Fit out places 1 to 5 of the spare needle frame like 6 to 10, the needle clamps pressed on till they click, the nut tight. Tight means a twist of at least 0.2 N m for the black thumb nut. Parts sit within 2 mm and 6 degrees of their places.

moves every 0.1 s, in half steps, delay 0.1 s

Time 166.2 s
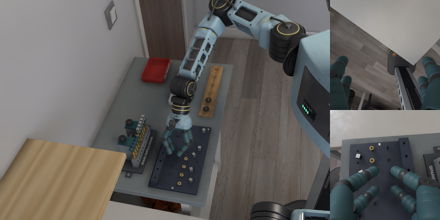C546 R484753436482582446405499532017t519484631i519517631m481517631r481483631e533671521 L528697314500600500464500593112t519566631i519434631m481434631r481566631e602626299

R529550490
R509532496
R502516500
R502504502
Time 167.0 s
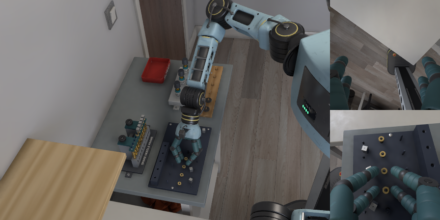C546 R489762434481582446405500532017t519484631i519517631m481517631r481483631e531673519 L528697314500600500464500593112t519566631i519434631m481434631r481566631e602626299

Rt500506500i500495500r500505500
Rt500506500i500495500m500494500r500505500
Rt500506500i500495500m500499500r500505500
Rt500506500i500495500r500501500
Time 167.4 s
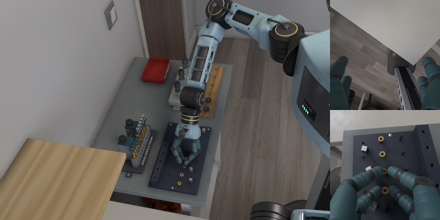C546 R489762434481582446405500532004t519491632i519511631m481513632r481488632e530673519 L528697314500600500464500593112t519566631i519434631m481434631r481566631e602626299

Ri500495500
R502488500t500502499i500498499m500496498r500504498
R502472500t500503498i500495497m500492497r500508497
R486452503
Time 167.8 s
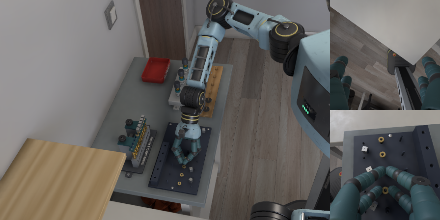C546 R489760434481582446405500532000t519495632i519508631m481513632r481488631e531673519 L528697314500600500464500593112t519566631i519434631m481434631r481566631e602626299

R467438509500498500500
R440428514500496500500
R414426521500494500500
R397424524500494500500
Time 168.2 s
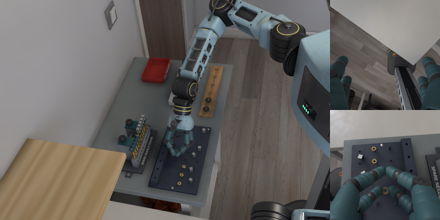C546 R482749436482582446405499531000t519495631i519508630m481512631r481489631e533671521 L528697314500600500464500593112t519566631i519434631m481434631r481566631e602626299

R391424526500494500500
R391430526500492500500
R393442525e452486463
R403464523500494500500i500496499e451490459
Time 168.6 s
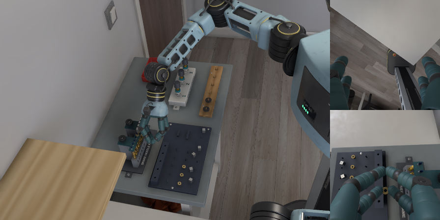C546 R462737441485582445404500526000t519495631i519508630m481512631r481489631e528669518 L528697314500600500464500593112t519566631i519434631m481434631r481566631e602626299

R418488518500496502500e453496456
R445502513
R473504507500500502500i500496498
hold
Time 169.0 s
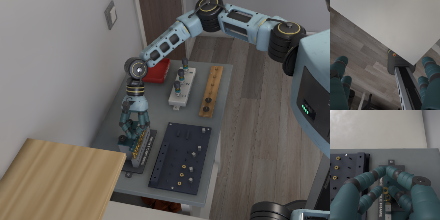C546 R448734444487582444403500524000t519495631i519508631m481512631r481489631e520668511 L528697314500600500464500593112t519566631i519434631m481434631r481566631e602626299

hold
hold
Rt500502499
Ri500497499
R502506500
